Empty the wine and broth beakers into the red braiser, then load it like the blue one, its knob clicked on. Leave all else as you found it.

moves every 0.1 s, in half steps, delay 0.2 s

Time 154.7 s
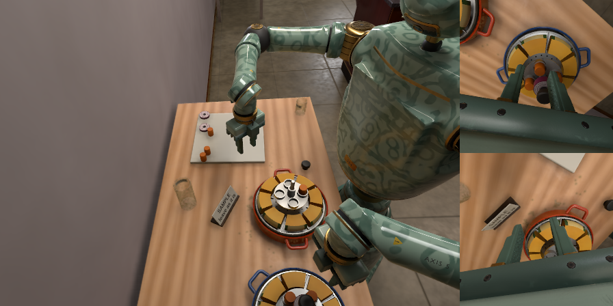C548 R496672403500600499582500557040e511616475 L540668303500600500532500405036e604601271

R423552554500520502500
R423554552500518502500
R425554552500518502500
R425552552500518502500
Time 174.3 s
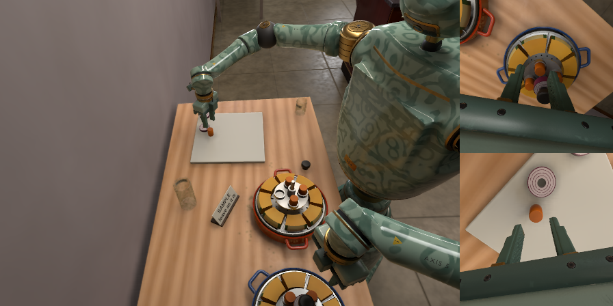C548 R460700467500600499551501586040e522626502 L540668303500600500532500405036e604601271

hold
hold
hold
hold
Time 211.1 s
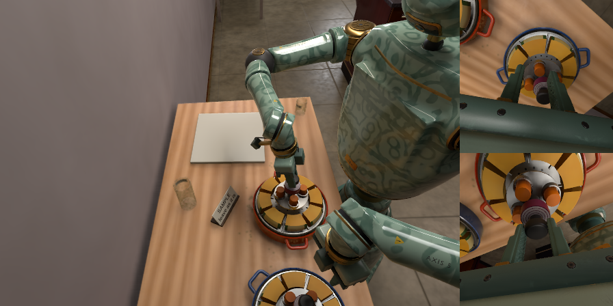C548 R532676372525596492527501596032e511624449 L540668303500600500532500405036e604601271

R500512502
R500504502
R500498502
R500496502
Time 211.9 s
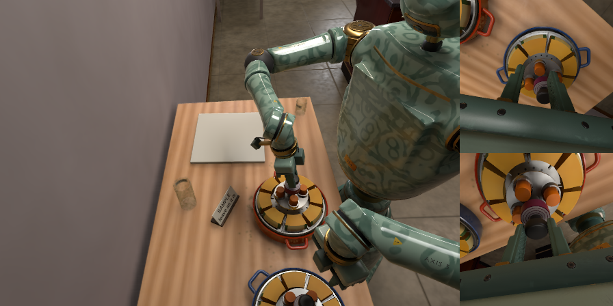C548 R532676372525597493527500596032e511624449 L540668303500600500532500405036e604601271

R500490502
R500492502
R500476502
R501454504500500500516
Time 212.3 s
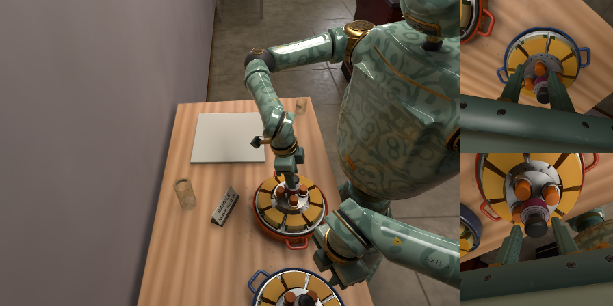C548 R532675373525596493527500596045e511623449 L540668303500600500532500405036e604601271

R492440517
R483438535
R472444557
R467452574
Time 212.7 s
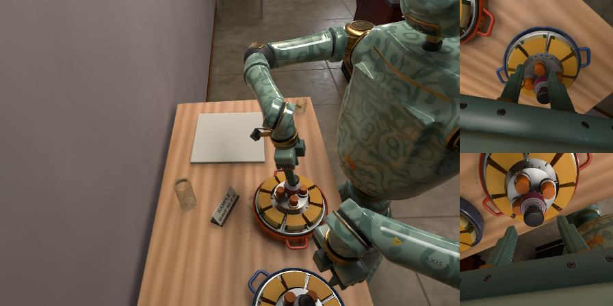C548 R531667374525597493527500596061e510618450 L540668303500600500532500405036e604601271

R462460583
R462470583
R466484572
R476496554
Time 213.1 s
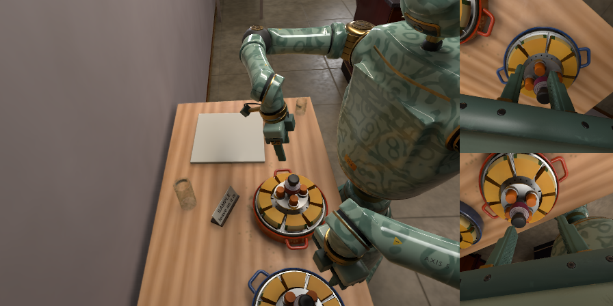C548 R524656388525597492527501596061e510611464 L540668303500600500532500405036e604601271

R486502530
hold
hold
hold
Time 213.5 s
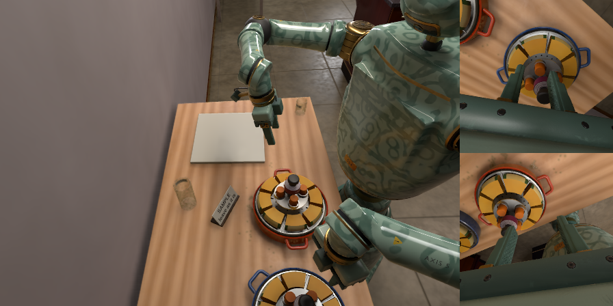C548 R519654400525596492527501596061e511610476 L540668303500600500532500405036e604601271

hold
hold
hold
hold
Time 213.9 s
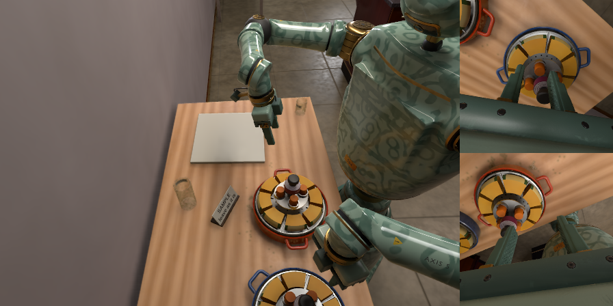C548 R519654400525597493527500596061e511609476 L540668303500600500532500405036e604601271

hold
hold
hold
hold
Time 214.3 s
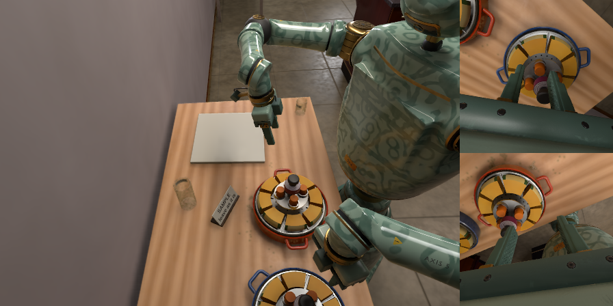C548 R519654400525597493527500596061e511609476 L540668303500600500532500405036e604601271

hold
hold
hold
hold
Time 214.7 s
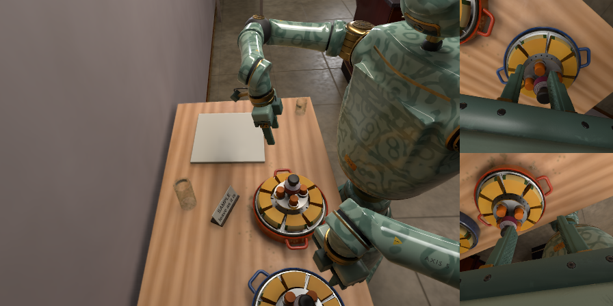C548 R519654400525597493527500596061e511609475 L540668303500600500532500405036e604601271

hold
hold
hold
hold
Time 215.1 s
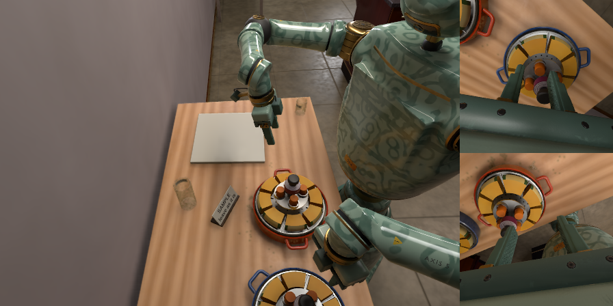C548 R519654400525597493527500596061e511609475 L540668303500600500532500405036e604601271

done
